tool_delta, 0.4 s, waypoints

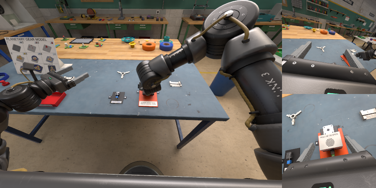R 49 429 456, 2 71 71, 100 0 -3, 99. L -311 265 390, 49 7 87, 87 1 -49, 110. Base. Head 1 48. Camera 522, 0 74 68, 100 0 0

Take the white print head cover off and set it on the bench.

R489501537500499500486 L500500501
